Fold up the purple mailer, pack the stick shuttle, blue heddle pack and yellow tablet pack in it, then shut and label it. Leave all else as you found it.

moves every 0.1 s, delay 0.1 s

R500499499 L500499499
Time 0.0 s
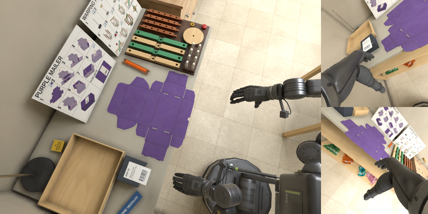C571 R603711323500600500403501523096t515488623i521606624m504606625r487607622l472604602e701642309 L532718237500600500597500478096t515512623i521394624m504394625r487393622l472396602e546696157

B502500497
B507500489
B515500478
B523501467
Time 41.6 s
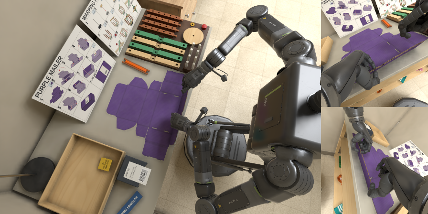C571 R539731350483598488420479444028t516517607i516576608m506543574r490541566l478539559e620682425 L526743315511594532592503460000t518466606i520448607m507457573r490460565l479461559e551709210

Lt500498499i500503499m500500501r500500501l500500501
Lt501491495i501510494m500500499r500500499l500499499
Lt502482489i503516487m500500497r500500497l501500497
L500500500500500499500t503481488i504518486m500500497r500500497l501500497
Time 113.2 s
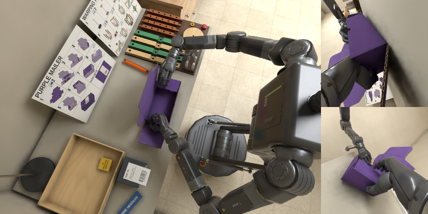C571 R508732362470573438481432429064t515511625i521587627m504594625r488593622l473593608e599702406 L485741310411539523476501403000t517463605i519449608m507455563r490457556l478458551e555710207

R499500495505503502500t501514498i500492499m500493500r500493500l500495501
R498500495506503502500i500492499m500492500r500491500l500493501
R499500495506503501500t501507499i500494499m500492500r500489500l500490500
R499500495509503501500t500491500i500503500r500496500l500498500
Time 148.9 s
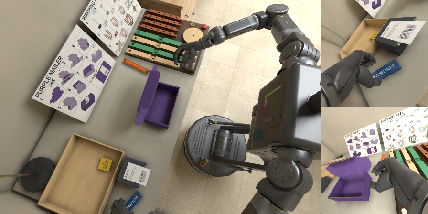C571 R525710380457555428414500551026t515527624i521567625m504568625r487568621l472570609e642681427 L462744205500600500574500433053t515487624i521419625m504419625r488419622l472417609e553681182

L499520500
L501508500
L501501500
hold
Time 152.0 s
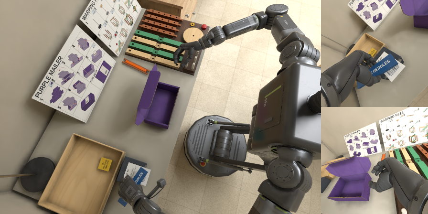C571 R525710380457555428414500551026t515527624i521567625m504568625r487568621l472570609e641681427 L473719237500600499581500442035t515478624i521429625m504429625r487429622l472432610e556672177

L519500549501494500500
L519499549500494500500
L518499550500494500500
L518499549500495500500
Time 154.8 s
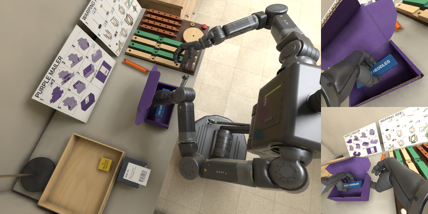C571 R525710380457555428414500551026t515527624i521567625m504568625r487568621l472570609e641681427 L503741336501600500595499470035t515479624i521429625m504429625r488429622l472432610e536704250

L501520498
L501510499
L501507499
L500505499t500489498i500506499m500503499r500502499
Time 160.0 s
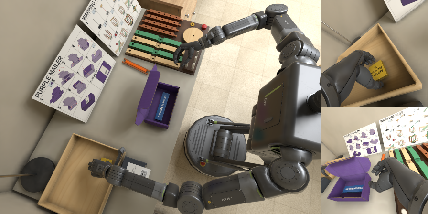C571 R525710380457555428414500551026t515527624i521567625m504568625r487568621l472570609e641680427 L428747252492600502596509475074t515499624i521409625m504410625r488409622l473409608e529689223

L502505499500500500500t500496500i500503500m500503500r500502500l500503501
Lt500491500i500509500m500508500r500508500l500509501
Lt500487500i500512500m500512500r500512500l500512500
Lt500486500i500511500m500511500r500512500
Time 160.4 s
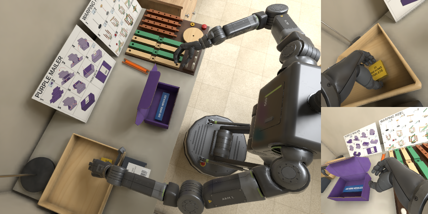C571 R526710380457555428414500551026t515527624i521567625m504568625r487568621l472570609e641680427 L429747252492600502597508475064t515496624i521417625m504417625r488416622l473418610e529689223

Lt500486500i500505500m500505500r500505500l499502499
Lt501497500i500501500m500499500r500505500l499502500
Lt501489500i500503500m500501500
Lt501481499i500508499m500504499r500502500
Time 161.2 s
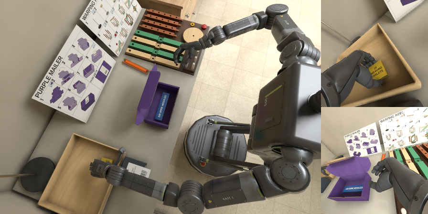C571 R526710380457555428414500551026t515527624i521567625m504568625r487568621l472570609e641680427 L429747252492600502597508475053t515491624i521423625m504423625r488423622l472426609e529689223

Lt501475497
L500503500
L500494500e501497492
L500481500
L500463500
L502450502
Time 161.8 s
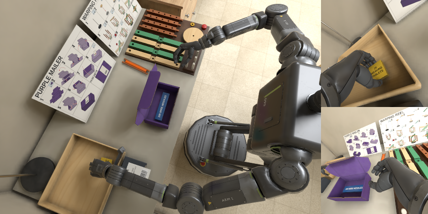C571 R525710380457555428414500551026t515527624i521567625m504568625r487568621l472570609e641681427 L428742253492600502597508475053t515491624i521423625m504423625r488423622l472426609e529686219

L506446505
L511450509
L523465516500501499500
L535480523
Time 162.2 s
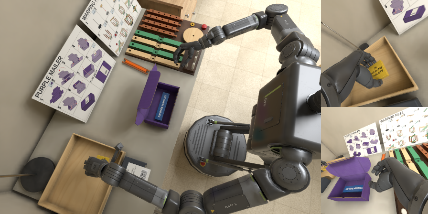C571 R525710380457555428414500551026t515527624i521567625m504568625r487568621l472570609e642681427 L432721256491600502596509475053t515491624i521423625m504423625r488423622l472426609e529682212

L542493527500500498500
L544499529500500498500e509505488
L544501530
L544501530500501498500
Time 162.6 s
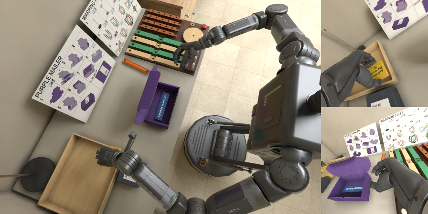C571 R525710380457555428414500551026t515527624i521567625m504568625r487568621l472570609e641680427 L449718268493600502596508475053t515491624i521423625m504423625r488423622l472426609e534684207

L545502530
L544501529500501498500
L544501529
L544500529499500498500
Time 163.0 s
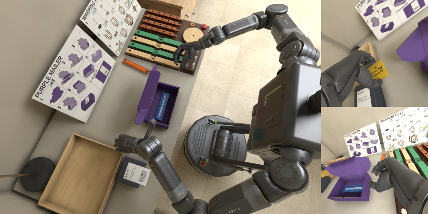C571 R525710380457555428414500551026t515527624i521567625m504568625r487568621l472570609e641680427 L468718281494600502596506474053t515491624i521423625m504423625r488423622l472426609e535688207

L544501530499500497500
L543501531
L541501531500501498500e496509519
L539502534e494509525
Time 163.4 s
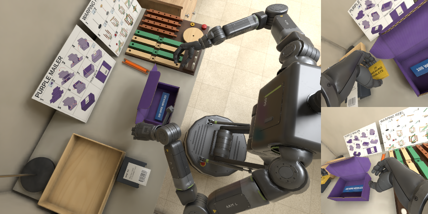C571 R525710380457555428414500551026t515527624i521567625m504568625r487568621l472570609e641681427 L487719294497600501596503474053t515491624i521423625m504423625r488423622l472426609e534693215

L531504539e493510535
L523506544500500498500e493510543
L515507549e494508548
L510508550500501498500t500475496i499512498e496505549
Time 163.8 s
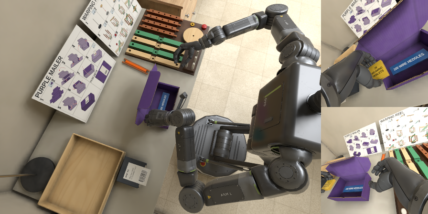C571 R525710380457555428414500551026t515527624i521567625m504568625r487568621l472570609e641681427 L499721312499600501596501473053t515491624i521423625m504423625r488423621l472426609e532697232

L509509551
L508508546500500500500
L506504528
hold
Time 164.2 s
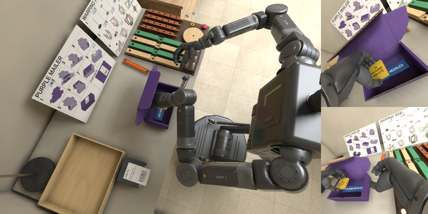C571 R525710380457555428414500551026t515527624i521567625m504568625r487568621l472570609e641681427 L503725333500600500596499473053t515490624i521423625m504423625r487423621l472426609e532698250

R500498498500500500500 L500499498
hold
hold
Lt499476497m501506499
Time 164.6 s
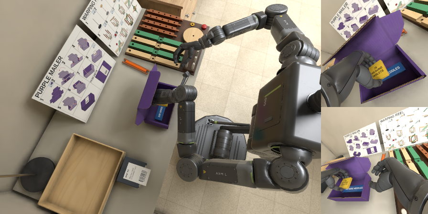C571 R525710380457555428414500551026t515527624i521567625m504568625r487568621l472570609e641681427 L503725333500600500596500473053t515490624i521423625m504423625r487423621l472426609e532698250

R501499499
L501499499
hold
hold
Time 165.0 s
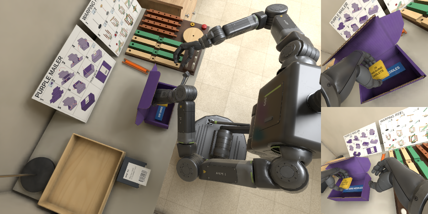C571 R525710380457555428414500551026t515527624i521567625m504568625r487568621l472570609e641681427 L503725333500600500596500473053t514490624i521423625m504423625r487423622l472426609e532698250

hold
L501514498500500501500
R500499500501499500500t500497500i500503500m500503500r500503500l500502500 L501530498
R496500502506495501500t500491500i500508500m500508500r500508500l500508500 L500537498500500501500
R493501504511490502500t500489500i500511500m500511500r500511500l500510500 L500536498501500501500e508511494
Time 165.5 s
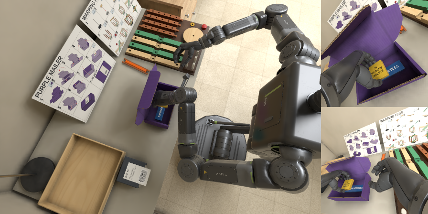C571 R525710380458555428413499550029t515525624i521569625m504569625r487570621l472572609e640680427 L503734333499600500596501473053t514490624i521423625m504423625r487423622l472426609e535703248

R491501505514487503500l500508500 L500528498501500502500
R491501505514487504500 L500518499501500502500t500482498i500509499m500505499r501502500
R491501505514487503500 L501508500t500494500i500503500m500502500r500501500
R491502505514487503500 L501499499t500501500i500499500m500499500r500499500l500499500
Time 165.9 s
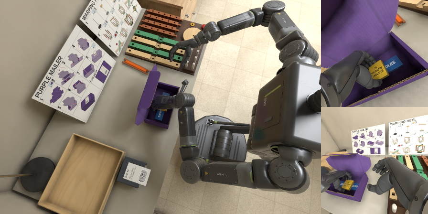C571 R522712383468567433406487532048t515515624i521579625m504579626r487579621l473581609e634678428 L503744333497600501596503473053t514491624i521423625m504423625r488423622l472426609e537705246

R491502505514486503500 L501482499499500498500t500501500i500499500m500499500r500499500l500498500
R491502505515487503500 L500462499499500497500t501494500i500502500m500501500r500501500l501500500
R491501505515487504500 L501453496t501484499i500507499m500504499l500501500
R492502504514487504500 L502457489500500499500t502476498i500511499m500506499r500503500e489484496
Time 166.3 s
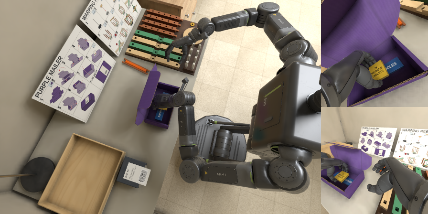C571 R518714386478579443403479509049t515515624i521579625m504579626r487579621l473581609e628680427 L503734333499600500596501473055t514492624i521421626m504421626r488422622l473425609e534701248

R492501503514487503500 L501464481504499499500t502475497i500513498m500508498e492489483
R492501504515487503500 L499469473509498498500t501476497r500504499
R492502504515487503500 L496477465514497498500i500514498
R492502503514487503500 L494483461516496497500
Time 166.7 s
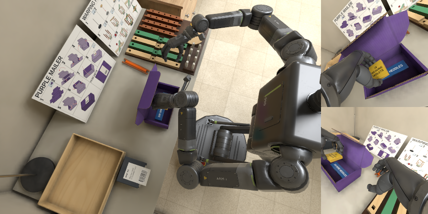C571 R514715389483589457405475484049t515515624i521579625m504579626r487579621l473581609e621682426 L503720324501600509597501475053t515490625i521422625m504422625r487423622l472426609e533699236

R492502504514487503500 L493488459517496497500
R493502504514487503500 L493489459517496497500
R493502504514487503500 L494490459517496497500e522498445
R493502504514487503500 L493490459517496497500
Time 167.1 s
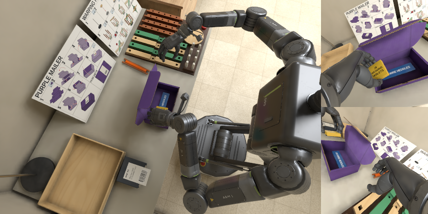C571 R511717391486595473411476461049t515515624i521579625m504579626r487579621l473581609e614683424 L500714308504594534598503481053t515490625i521422626m504422625r487423621l472426609e541700212

R492502504514487504500 L491490459517496498500
R492502504514487504500 L488490463517496498500t499476496
R493503504514487503500 L480489471518496497500
R493503505514487503500 L471489479518495497500
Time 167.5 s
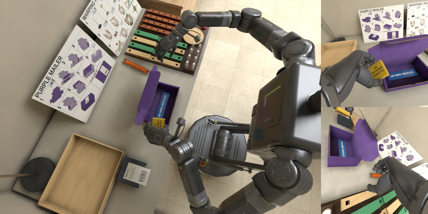C571 R507719394485598490422482440049t515515624i521579625m504579626r487579621l473581609e607682422 L495710293504582557599503488053t514490624i521422626m504422625r487423621l472426609e552697194

R493503505514487503500 L465491489517495497500
R493503504514487503500 L463492497517496498500
R493503505514487503500 L462493502517496498500
R494503505513488503500 L465494503516496498500
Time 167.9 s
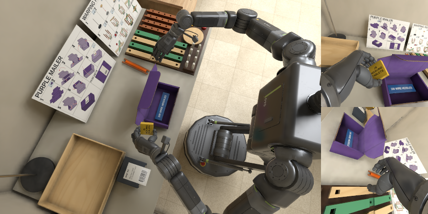C571 R504720397481598507437493423049t515515624i521579625m504579626r487579621l473581609e602681421 L479706290503564577600502495053t514490624i521422626m504422625r487422621l472426609e552698195

R497501503508492502500 L479496501510497499500
L494497500
L501498500501499500500
hold
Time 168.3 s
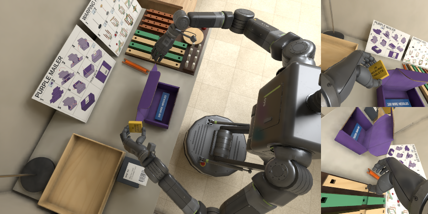C571 R502721398478596515444500417049t515515624i521579625m504579626r487579621l473581609e600681420 L471704290501555584600500498053t514490624i521422626m504422625r487422621l472426609e551700198

hold
L501499500
hold
R501498499 L502498501
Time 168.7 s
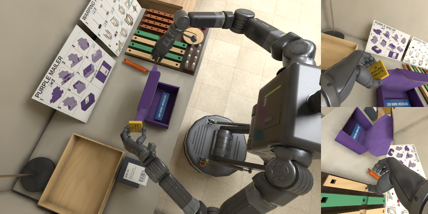C571 R502721398478596515444500417049t515515624i521579625m504579626r487579621l473581609e600681420 L471704291501554584600500499053t514490624i521422626m504422625r487422621l472426609e551700198

hold
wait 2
R501498500
hold
Re500501503 L501498499e497501498
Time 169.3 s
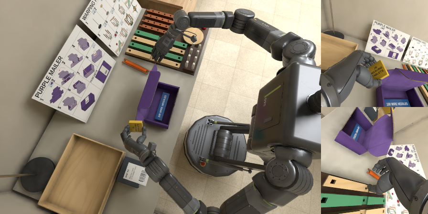C571 R502721398478596515444500417049t515515624i521579625m504579626r487579621l473581609e600681420 L472704291501554584600500499053t514490624i521422626m504422625r487422621l472426609e551700198

Re499504504 Le495504497
R501498500e499508503 Le494508499
Re498509503 L501497500e494510500
Re498510504 Le493511499
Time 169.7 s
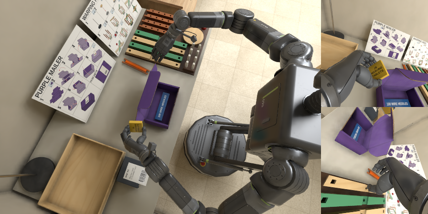C571 R502721398478596515444500417049t515515624i521579625m504579626r487579621l473581609e600684422 L472704291501554584600500499053t514490624i521422626m504422625r487422621l472426609e549703197

Re498512504 Le492512499
Re497513504 Le491513499
Re496514505 Le491514500
Re496514505 Le490515500
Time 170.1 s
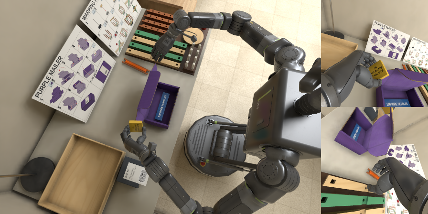C571 R502721398478596515444500417049t515515624i521579625m504579626r487579621l473581609e598689423 L472704291501554584600500499053t514490624i521422626m504422625r487422621l472426609e546709196

Re496515505 Le489515500
Re495515505 Le489515500
Re494515504 Le489515501
Re494515504 Le489514501
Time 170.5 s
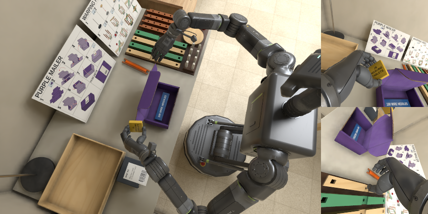C571 R502721398477596515444500417049t515515624i521579625m504579626r487579621l473581609e596696426 L472704291501554584600500499053t514490624i521422626m504422625r487422621l472426609e541715196

Re494514504 Le489513501
Re495512504 L501499499e490512501
R501499499e495511503 L501499499e491510501
Re495510502 Le492509501
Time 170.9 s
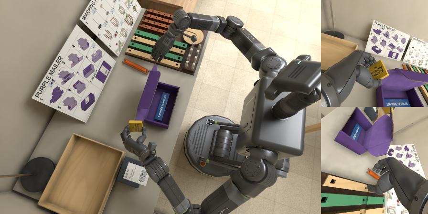C571 R502721398477596515444500417049t515515624i521579625m504579626r487579621l473581609e594701427 L472704291501554584600500499053t514490624i521422626m504422625r487422621l472426609e537721197

R501500499e496508502 L501500500e493507502
R501500500e497506501 Le495505502
R501500500e498504500
hold
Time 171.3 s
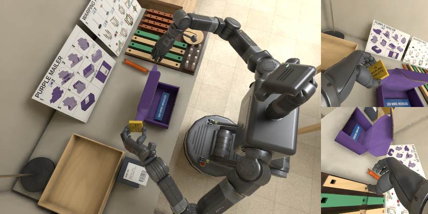C571 R502721398477596515444500417049t515515624i521579625m504579626r487579621l473581609e593704428 L472704291501554584600500499053t514490624i521422626m504422625r487422621l472426609e535723197

hold
hold
R482503503500499499500
R464506506499497498500
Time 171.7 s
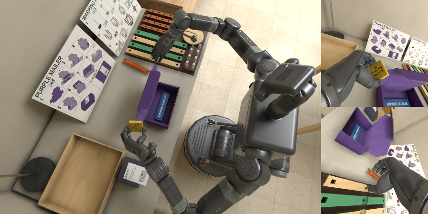C571 R502721398478596515444500417049t515515624i521579625m504579626r487579621l473581609e590704427 L472704291501554584600500499053t514490624i521422626m504422625r487422621l472426609e535723197

R457509505499497497500
R458510503499497497500
R460513498499497498500
R464517493499497498500
